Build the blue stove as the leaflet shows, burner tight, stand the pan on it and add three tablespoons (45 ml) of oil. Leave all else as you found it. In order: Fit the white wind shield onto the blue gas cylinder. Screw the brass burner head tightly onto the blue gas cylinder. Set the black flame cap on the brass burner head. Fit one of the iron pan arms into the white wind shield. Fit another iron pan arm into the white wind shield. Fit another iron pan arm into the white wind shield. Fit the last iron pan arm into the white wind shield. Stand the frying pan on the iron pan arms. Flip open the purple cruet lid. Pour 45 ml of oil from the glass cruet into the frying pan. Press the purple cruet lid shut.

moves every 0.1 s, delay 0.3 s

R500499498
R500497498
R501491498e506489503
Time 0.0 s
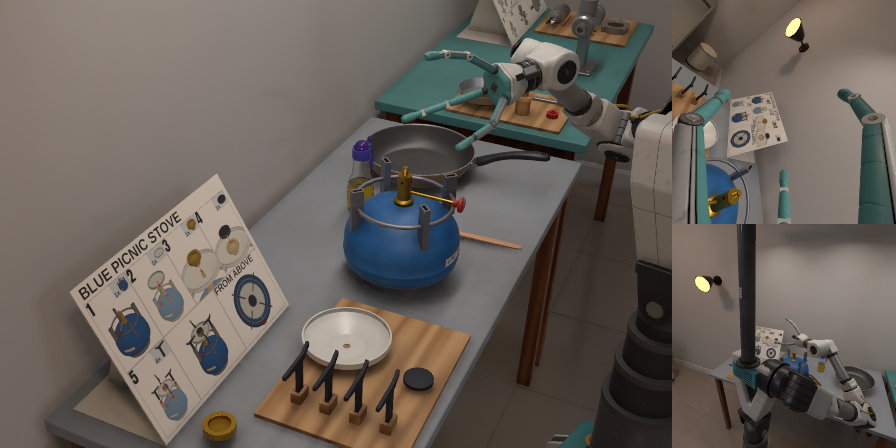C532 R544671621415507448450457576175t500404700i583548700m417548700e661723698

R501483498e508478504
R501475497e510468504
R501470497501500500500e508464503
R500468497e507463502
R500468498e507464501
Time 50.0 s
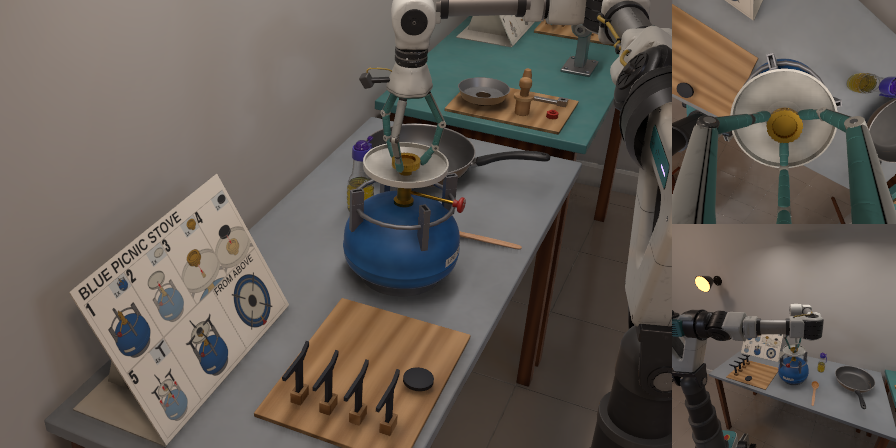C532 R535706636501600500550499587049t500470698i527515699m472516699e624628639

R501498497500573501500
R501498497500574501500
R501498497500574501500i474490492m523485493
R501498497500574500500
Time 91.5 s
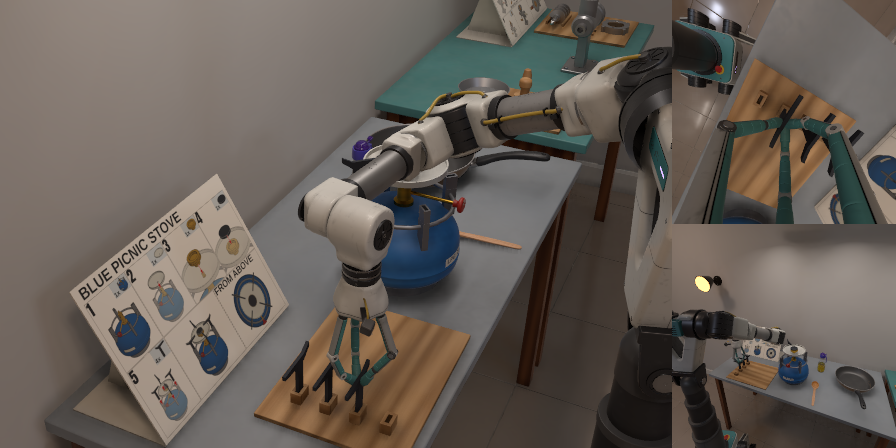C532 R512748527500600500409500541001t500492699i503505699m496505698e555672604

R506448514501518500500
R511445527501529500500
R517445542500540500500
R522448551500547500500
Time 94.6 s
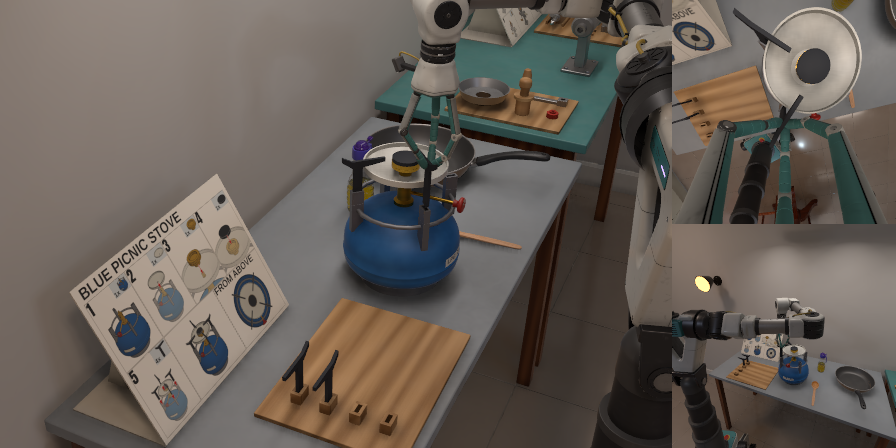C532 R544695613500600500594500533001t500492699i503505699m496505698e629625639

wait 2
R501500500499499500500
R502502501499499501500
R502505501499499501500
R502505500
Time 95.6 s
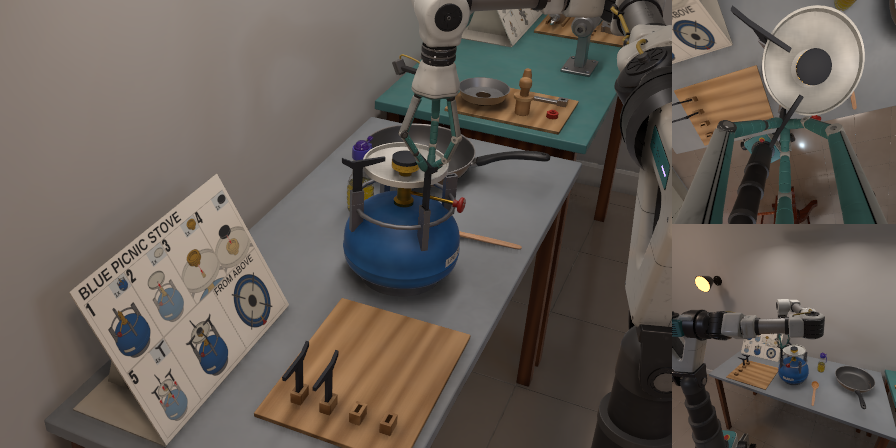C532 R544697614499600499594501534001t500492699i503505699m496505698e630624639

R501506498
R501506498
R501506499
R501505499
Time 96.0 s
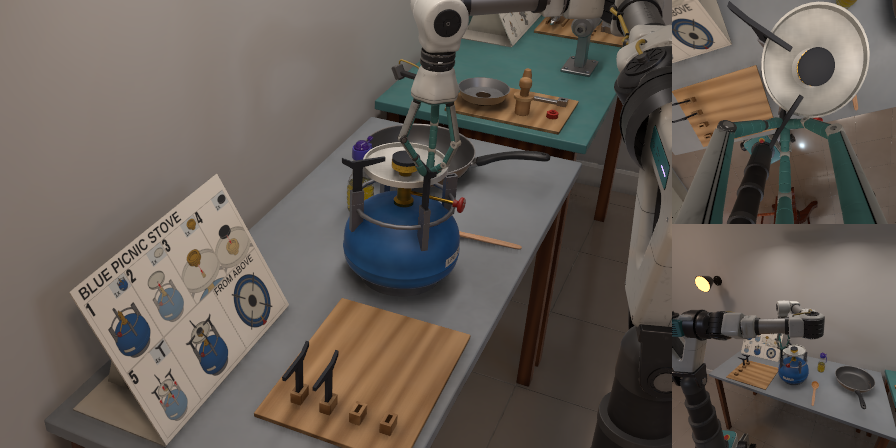C532 R544699614499600499594501534001t500492699i503505699m496505698e630624639

R501505499i474480484
R501505498
R501506498
R500504498
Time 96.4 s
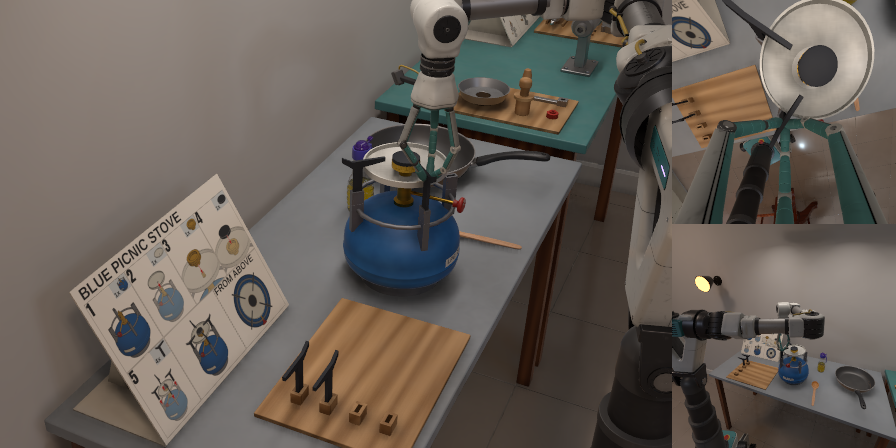C532 R544702614499600499594501534001t500492699i503505699m496505698e630624639

R500502498
R501498499i473482484
R501498499
hold
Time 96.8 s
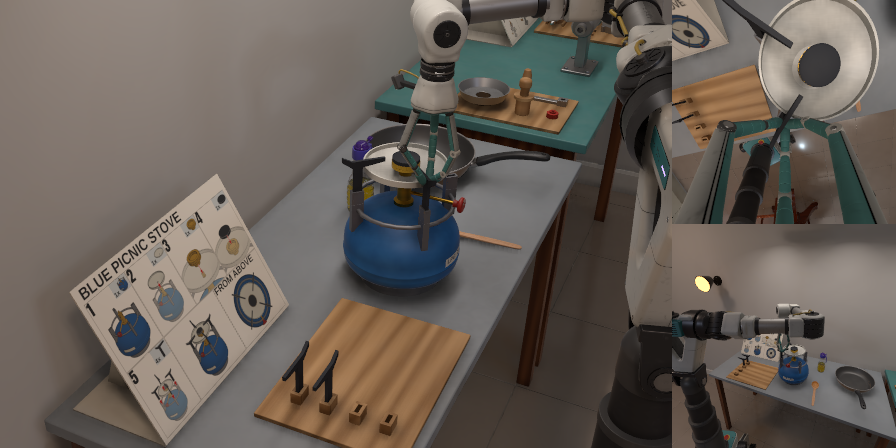C532 R544704614499600499594501534001t500492699i503504699m496505698e630624639

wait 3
Rt500517493i481487489m519487490
Rt500505499i494496498m506496498
Rt500499500i501500500m499500500
Rt500499500i501501500m499501500
Rt500499500i501501500m499501500
Rt500499500i502501500m498501500
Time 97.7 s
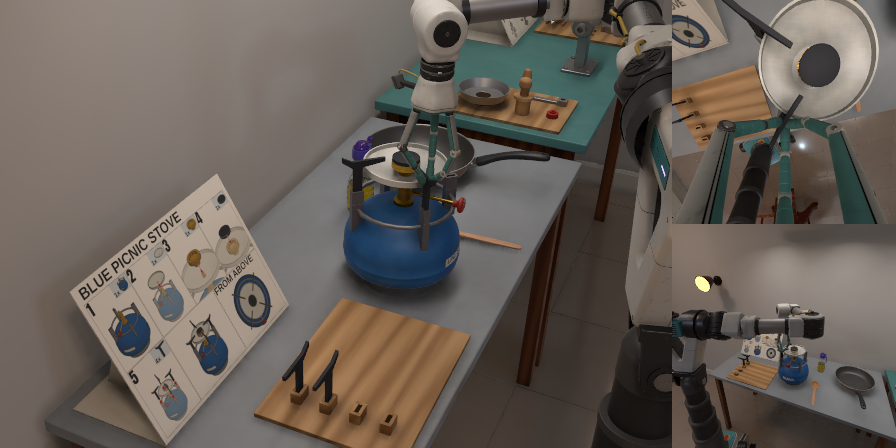C532 R544704614499600499594501534002t500490699i504505699m495505699e630624639

Rt500494500i507503500m494502500
Rt500492500i508503500m493502500
Rt500495500i507502500m494502500
Rt500499500
Rt500501500
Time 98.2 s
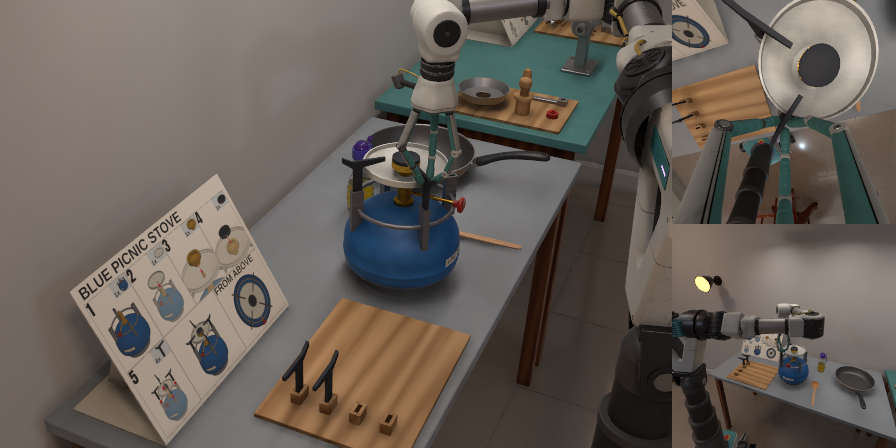C532 R544704614499600499594501534014t500485699i510508699m490507699e630624639

Rm499500500
R500497498
R500490498
R500482498
R500474496500501500500
R497473491500502500500
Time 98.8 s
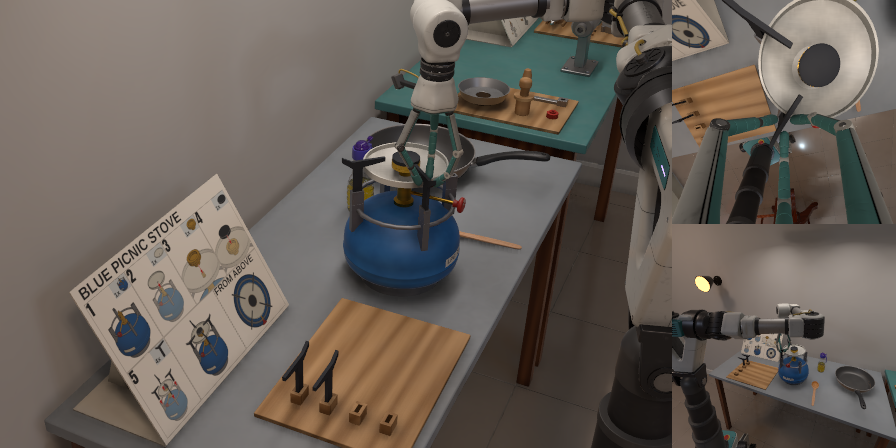C532 R544704614499600499594501534022t500482699i515509699m486509699e630624639

R490480478500504500500
R482492464500507500500
R474505449500511500500
R469515439500514499500
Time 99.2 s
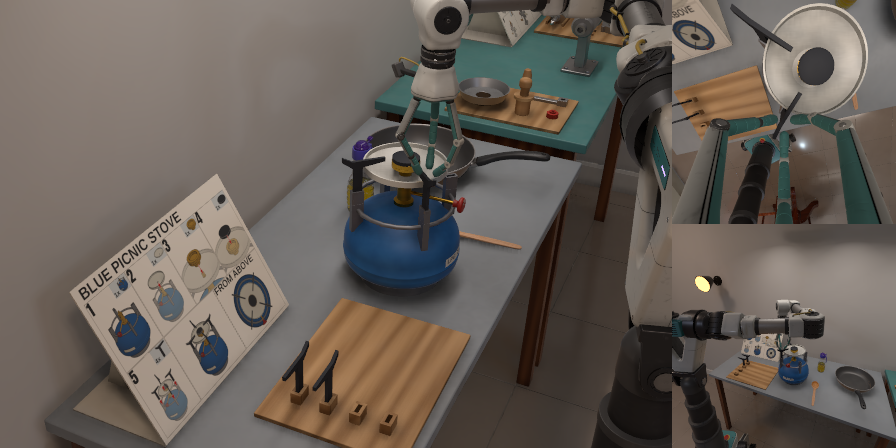C532 R544697613499600499594501533022t500482699i515509699m485509699e630624639

R466521434500517499500
R466525433500518500500
R466528433500519500500e434540482
R467530434500519500500e436535477
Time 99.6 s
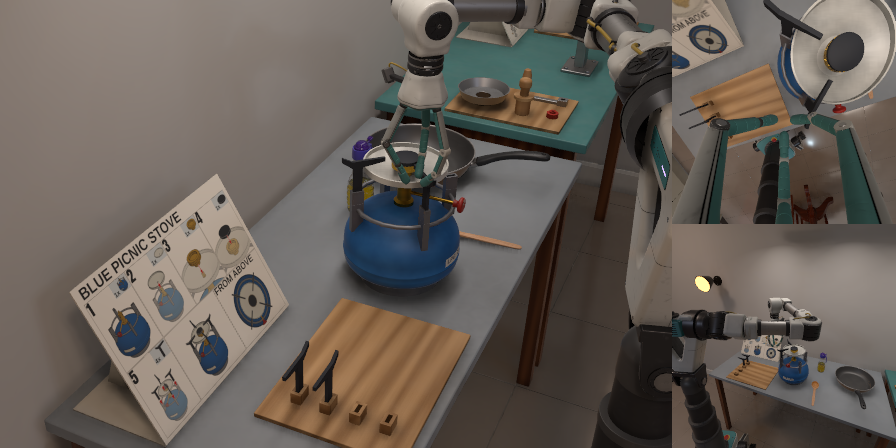C532 R536697598499600499597501523022t500482699i515509699m485509699e614634640

R467531435500520500500e439535472
R467533436501520500500
R468534436500519501500
R469536437500518501500
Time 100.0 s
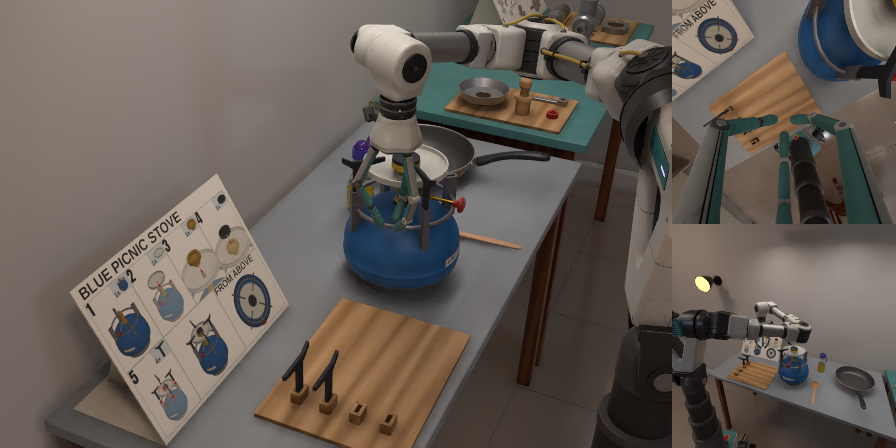C532 R524706576500600499600500501022t500482699i515509699m485509699e590649634

R470538439500517501500
R471540441500516500500
R473541446500514500500
R477540455500510501500
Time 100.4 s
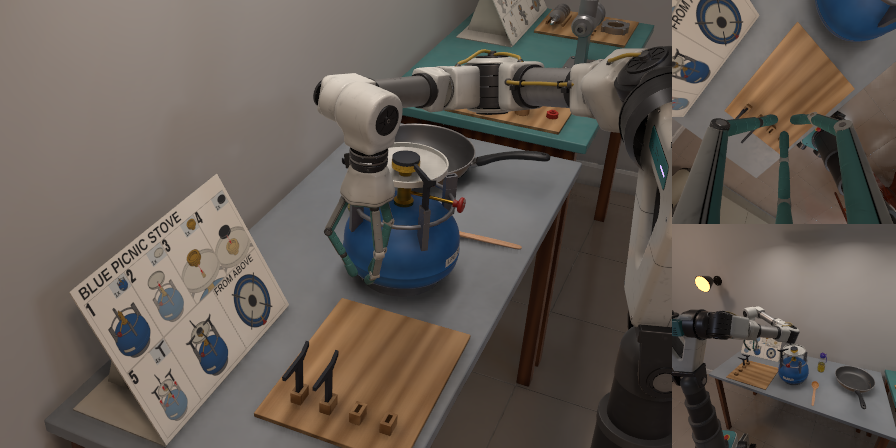C532 R513718554500600500598500478022t500482699i515509699m485509699e569662620

R486534470500506501500
R494525484
R498514494
hold
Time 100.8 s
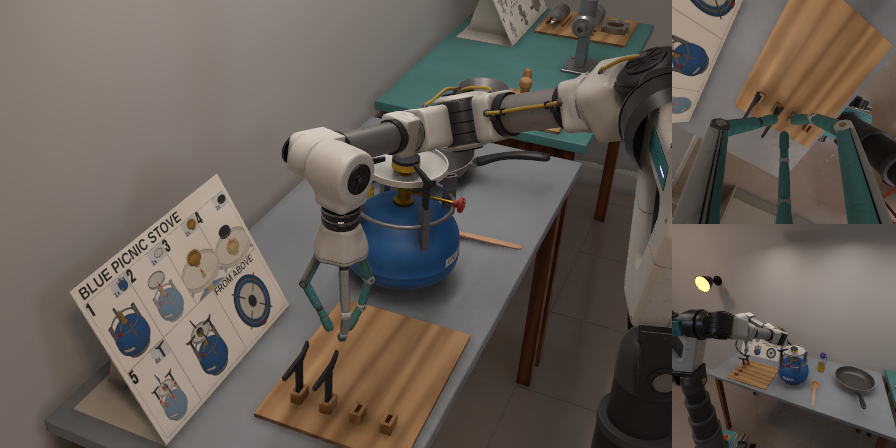C532 R503733536501600500593499462022t500482699i515509699m485509699e556672605

hold
hold
hold
hold
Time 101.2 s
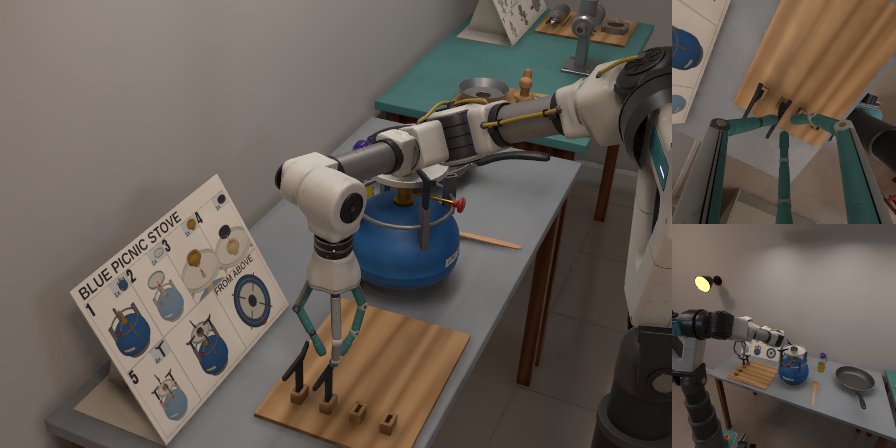C532 R501740532500600500592500460022t500482699i515509699m485509699e555675601

hold
hold
R502498500
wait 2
R501499499
hold
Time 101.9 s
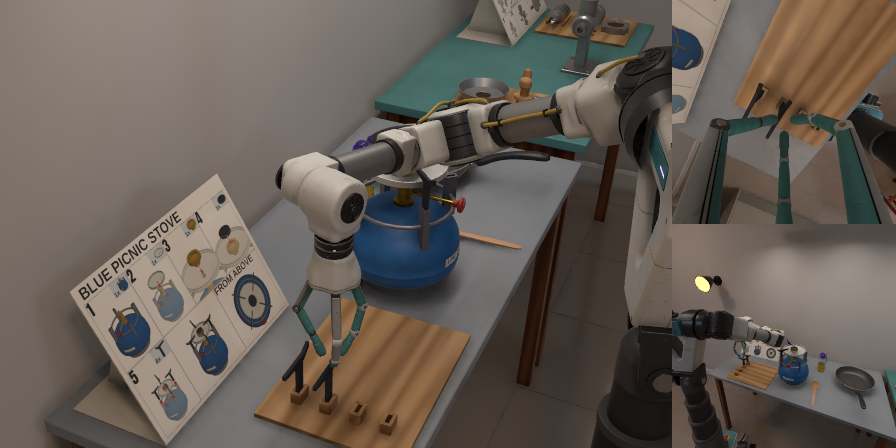C532 R501740532500600500592500460022t500482699i515509699m485509699e556675602

R500502499
R498511501
R497520503501501500500
R497524503
R499520501
R500512499
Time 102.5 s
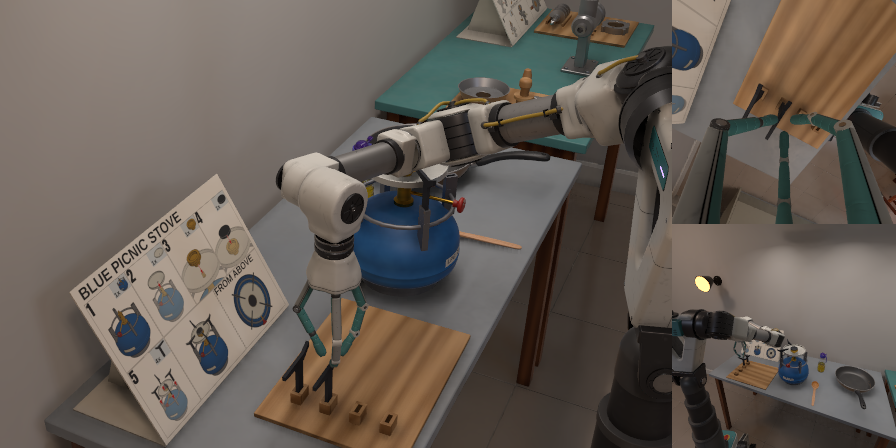C532 R501741532500600500592500460022t500482699i515509699m485509699e556675602

R501505499500500501500
hold
Rt500503500i498498500m502499500
Rt500504500i496497500m503498500
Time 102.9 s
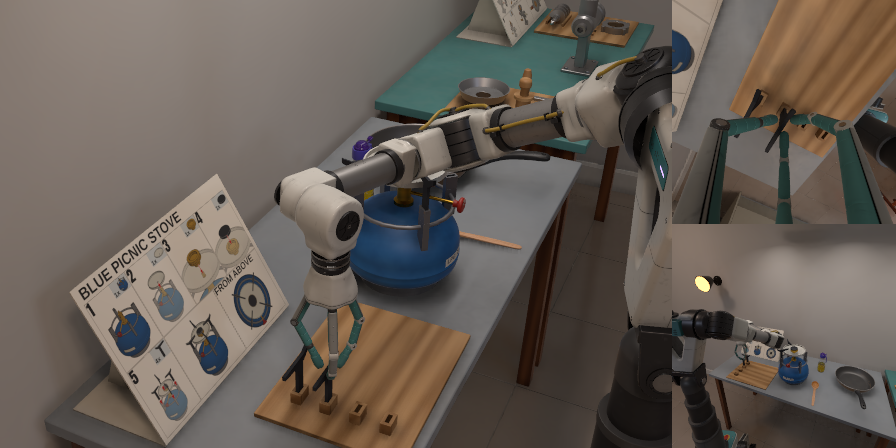C532 R500748533500600501591500459022t500482699i515509699m485509699e557677601

Rt500504500
Rt500504500i496498500m503498500
Rt500504500i496498500m503498500
Rt500504500i496498500
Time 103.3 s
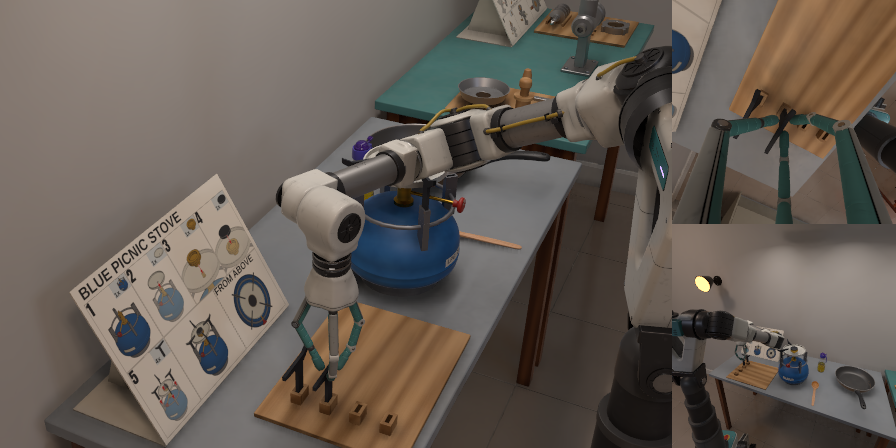C532 R500749533499600500591501459017t500485699i513508699m487508699e557678601

Rt500499500i496497500m503498500
Rt500499500i501499500m503498500
Rm503498501
Rm503498501
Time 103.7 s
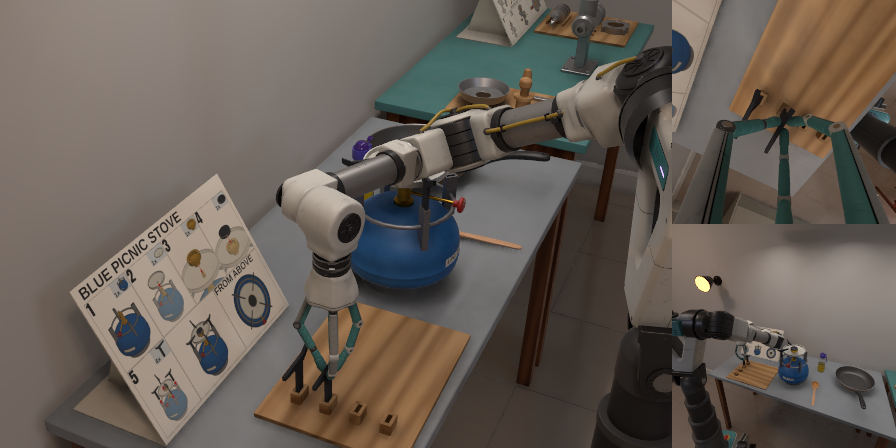C532 R500749533499600500591501459009t500489700i508506700m490506699e557678601

Rm504497500
Rt500502499i497499499m503498498
Rt500512496i486492494m513492493
Rt500521492i475486488m523486488
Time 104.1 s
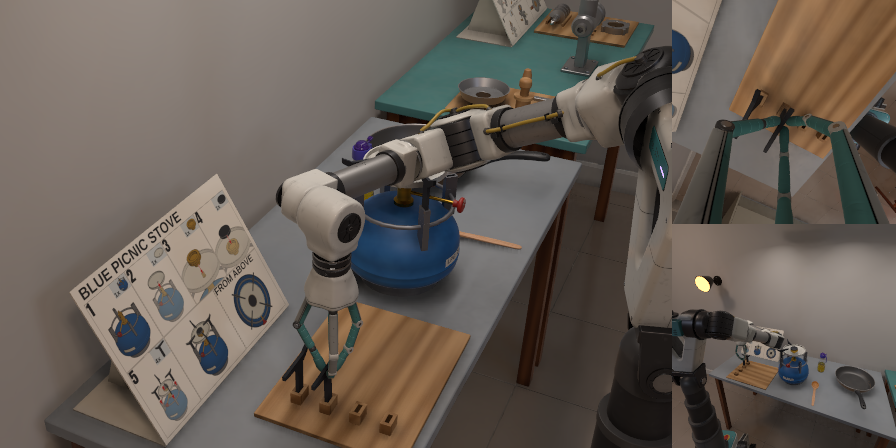C532 R500749533499600500591501459008t500487700i509505700m493505700e557678601

Rt500525489i472483484m527482484
Rt500523490m528482484
hold
Ri473483485
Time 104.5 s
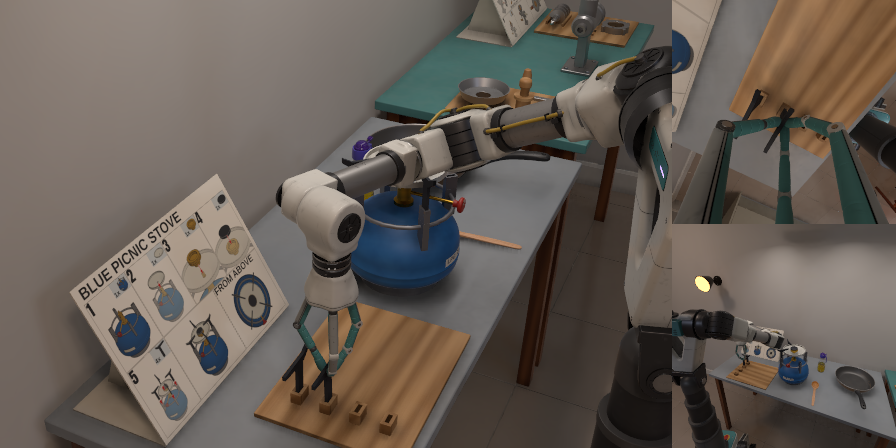C532 R500749533499600500591501459001t500490699i505504698m497504698e557678601

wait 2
R501491499
R501483499
R500467499
R501454501500499500500
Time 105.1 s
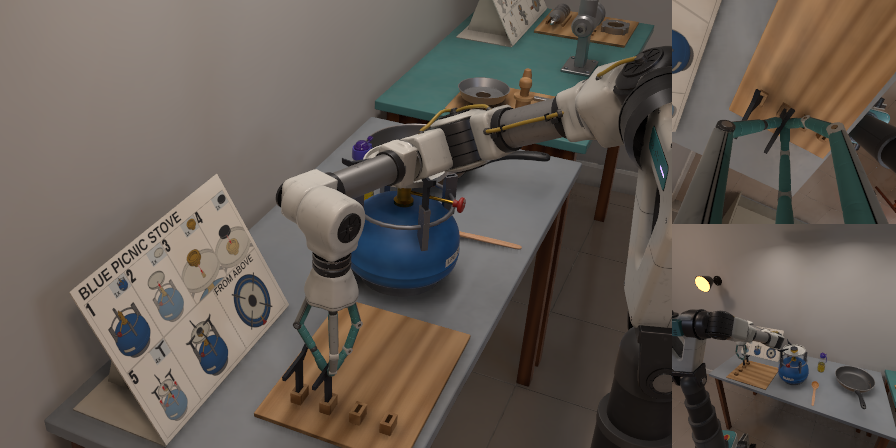C532 R500749533500600500591501459001t500491698i504504698m497504698e557678601

R502439506500497500500
R505431513500494500500e494463519
R506428523500492500500e498454526
R508430531500492499500e504444532
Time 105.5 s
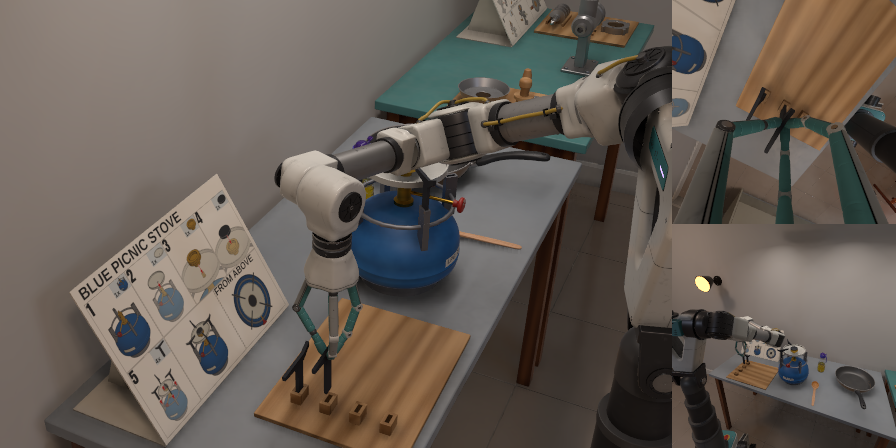C532 R500737533499600500592501460000t500491698i504504698m497504698e556675602

R510434539500491499500e513447534
R511437544500491499500e521445536
R512441549500490500500e528454534
R513444552500490500500e533460532
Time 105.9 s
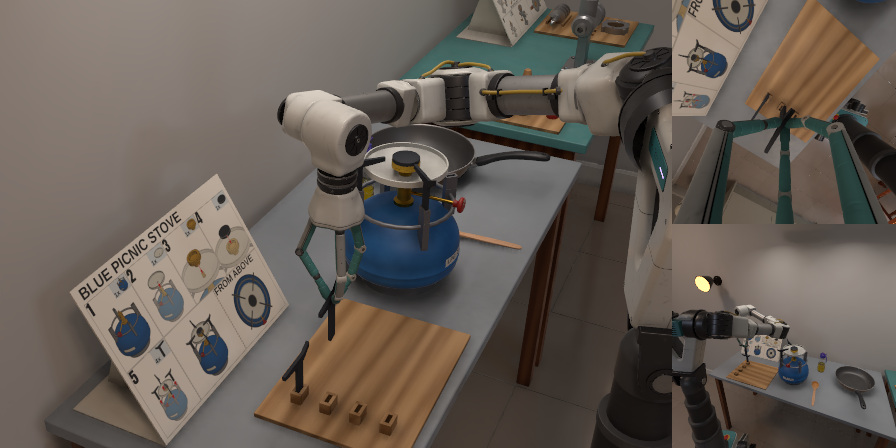C532 R502714542499600500595501468000t500491698i504504698m497504698e555660610

R514448555501490500500e537462530
R514451557501490499500e541466529
R514453560501490499500
R515456561500489499500
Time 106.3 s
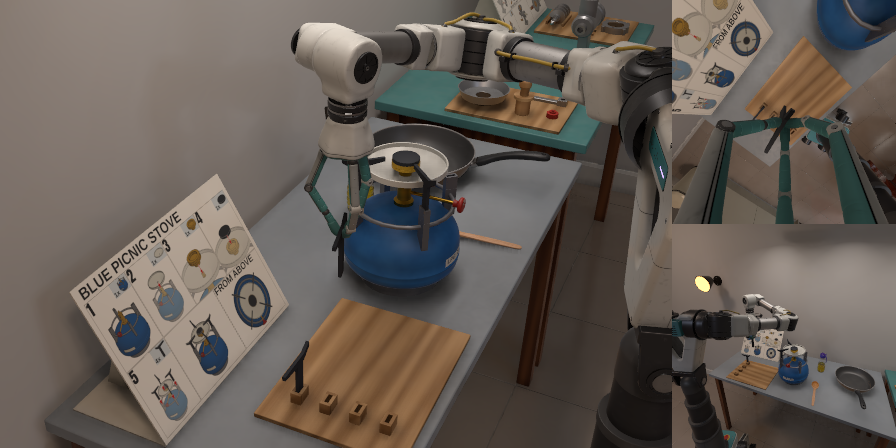C532 R506694559499600500598501479000t500491698i504504698m497504698e563643622

R515459563500489500500
R516463565500489500500
R516466567501489500500
R516469568501489500500
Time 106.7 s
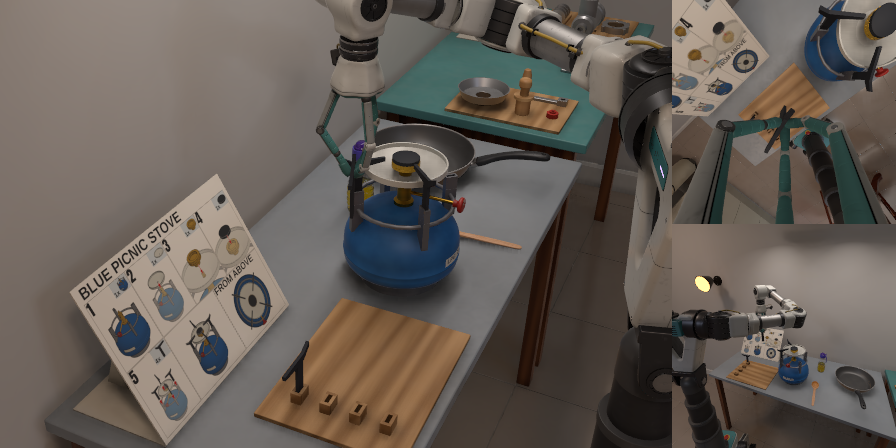C532 R510678580500600500600500492000t500491698i504504698m497504698e576633630

R516473569501489500500
R517477570501489500500
R517482571501490500500
R517488572501490500500
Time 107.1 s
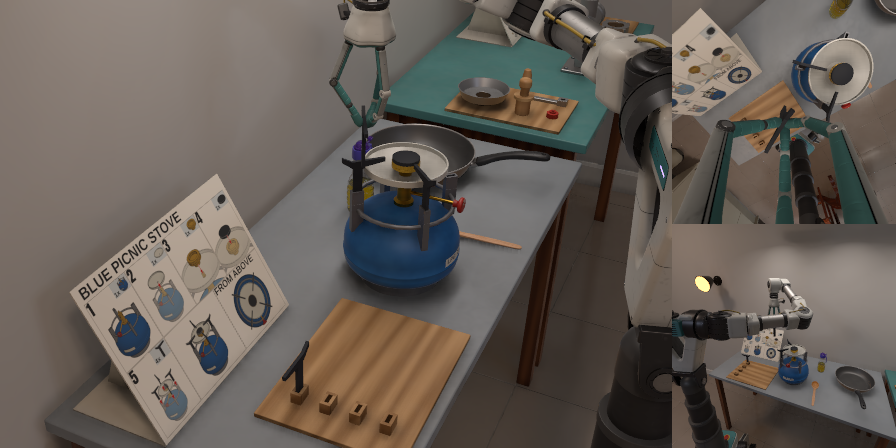C532 R515667604499600499600501505000t500491698i504504698m497504698e589629636

R517497573501490500500
R517507572501490500500
R517520567501491500500
R515532560501491500500
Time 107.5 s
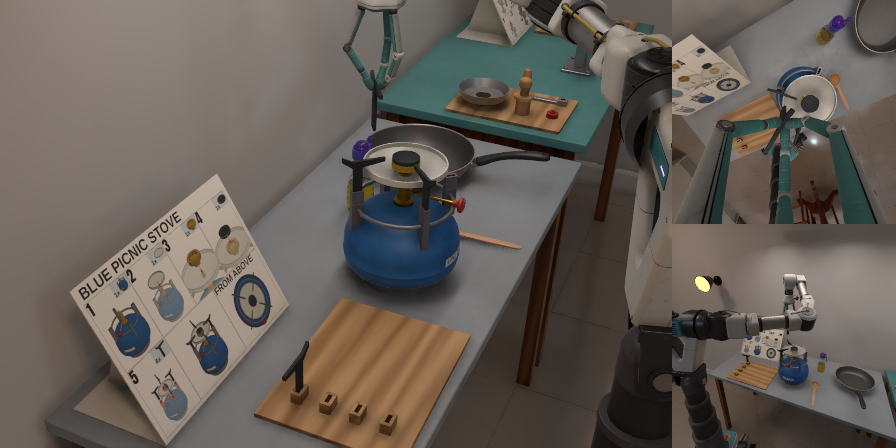C532 R520662629500600499599501517000t500491698i505504698m497504698e600627638

R512547548501492500500
R509557536501492500500
R506559521
R504553511501496501500
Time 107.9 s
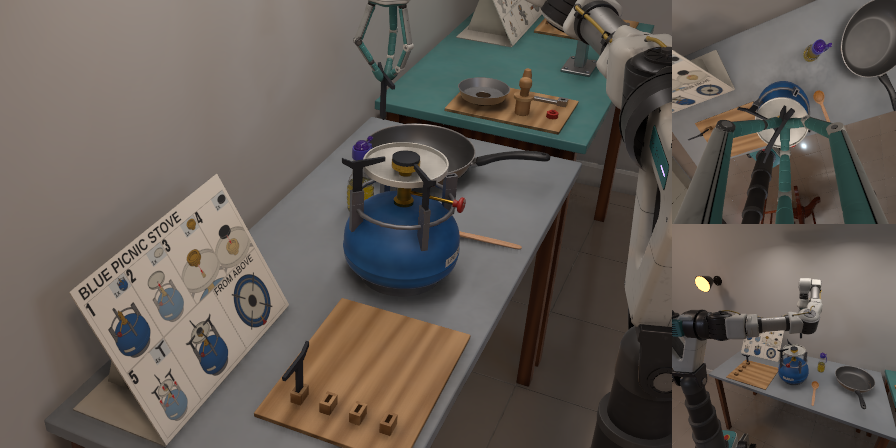C532 R525670652500600499596500528000t500491698i505504698m497504698e607628639

R503539503
R502525500
R501512498
hold
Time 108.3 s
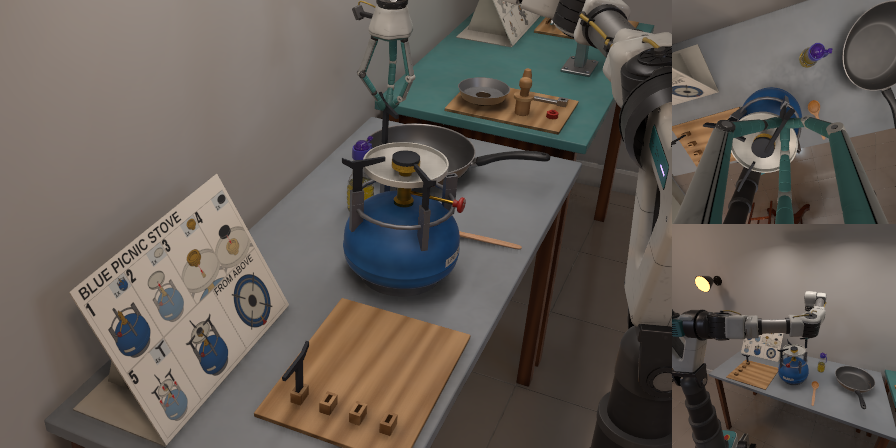C532 R527690660500600499594500534000t500491698i505504698m497504698e613630640

hold
hold
hold
hold
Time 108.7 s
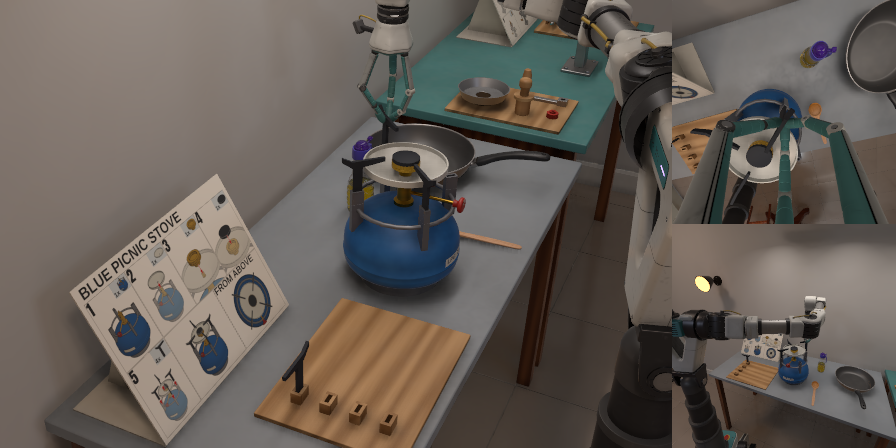C532 R527695661500600500594500534000t500491698i505504698m497504698e614631640

hold
R501497498
hold
hold
R501498498
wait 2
R502499498499501500500
R504500499499502500500
R505502500498503500500
R505503500
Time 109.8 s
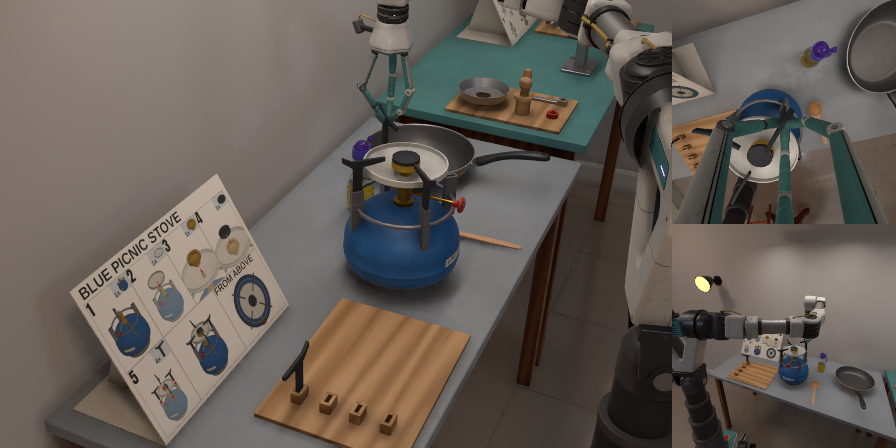C532 R527695660499600500594501534000t500491698i505504698m497504698e614631640

R503505499
R502505498
R501505498
R501505499
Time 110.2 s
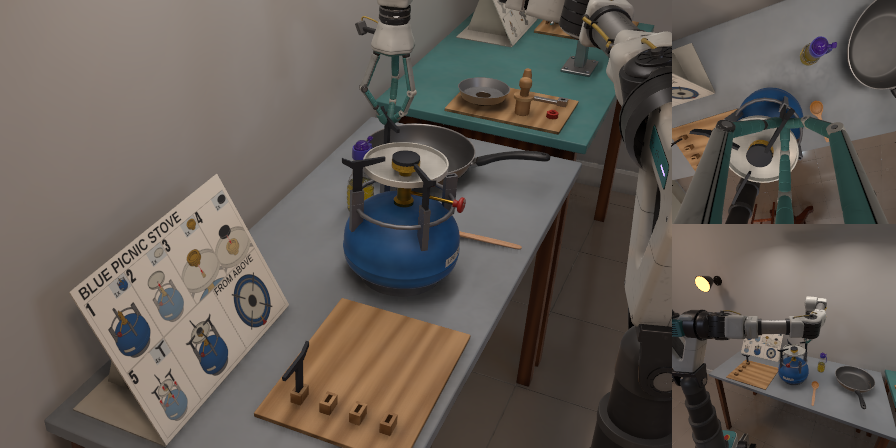C532 R528696661499600498595501532000t500491698i505504698m497504698e615631640

R501505499
R501506498
R501505498
R501505498
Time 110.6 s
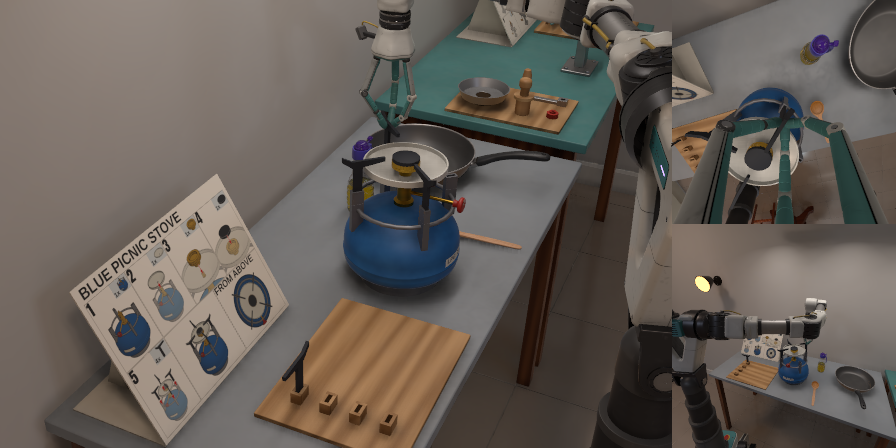C532 R528699661500600498595501531000t500491698i505504698m497504698e615631640

R501505499
R501506499
R501506499
R501506498
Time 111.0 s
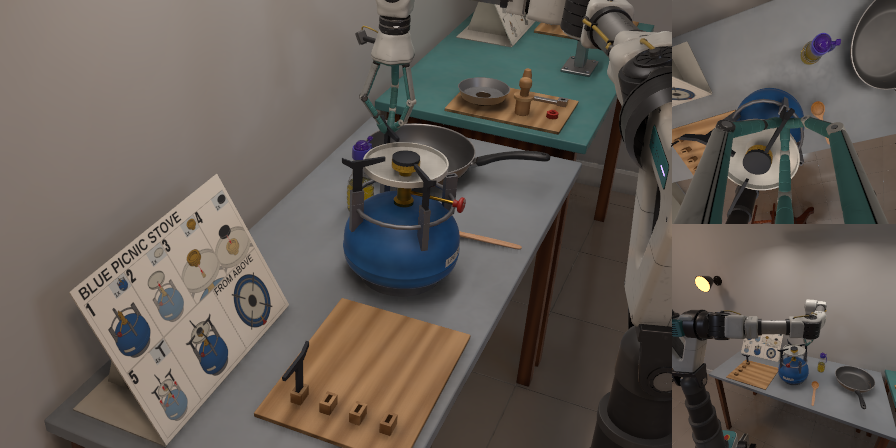C532 R528701660499600498595501531000t500491698i505504698m497504698e616631640

R501505498
hold
R501498499
R501498499
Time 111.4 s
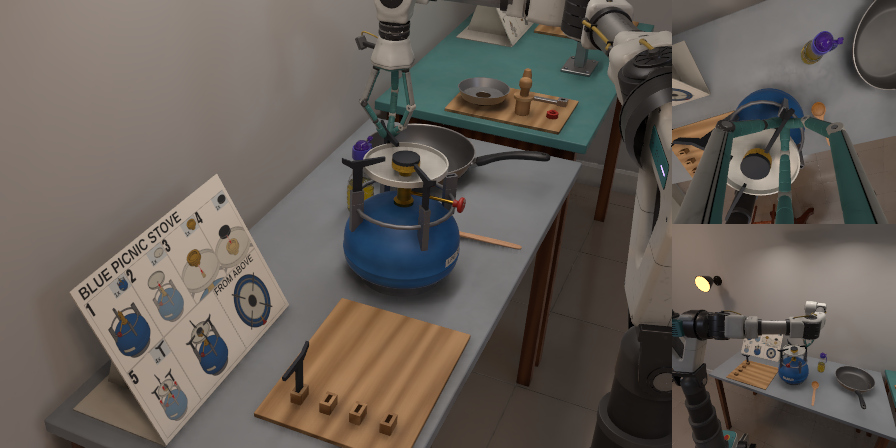C532 R528704661500600498595501531000t500491698i505504698m497504698e616632640

hold
hold
hold
hold
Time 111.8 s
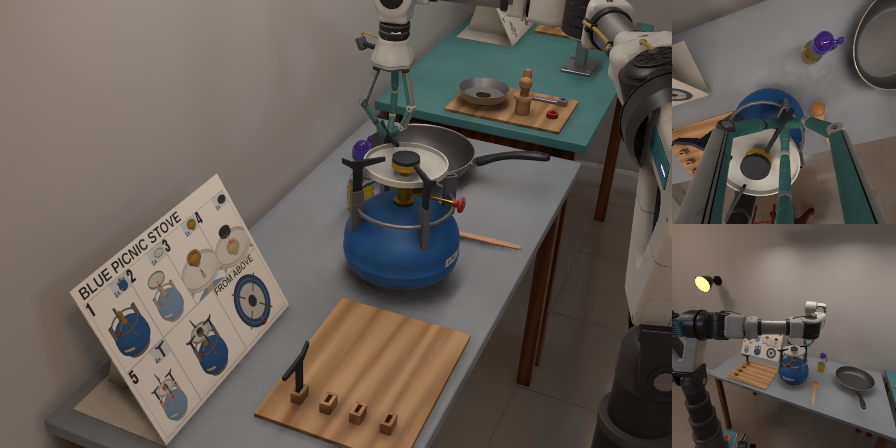C532 R528704661499600498595501531000t500491698i505504698m497504698e616632640

Rt500518493i478487489m522486488
Rt500507497i491495496m509494496
Rt500499500i501500500m499500500
Rt500499500i501500500
Rt500499500i501501500m499501500
Rt500499500i501501500m498501500
Rt500495500i505503500m494503500
Rt500493500i506503500m490504500
Rt500495501i506502501
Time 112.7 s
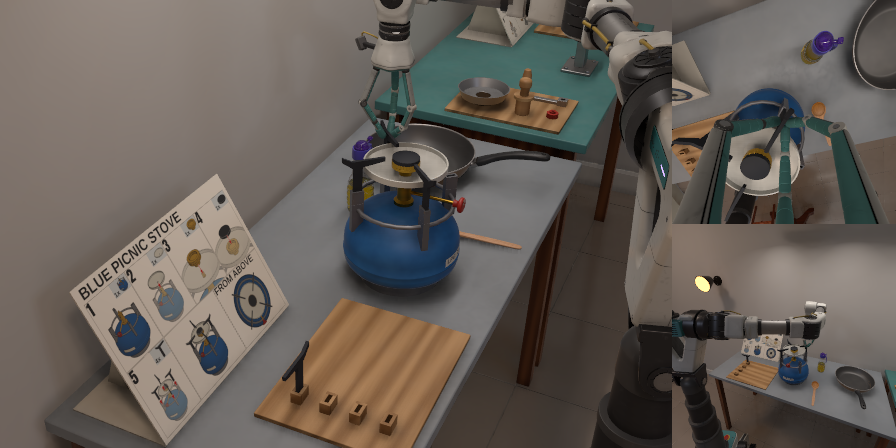C532 R528704661499600498595501531006t500488699i507505698m495505699e616632640

Rt500500501i504501501m496501501
Rm499500501
hold
R501497498
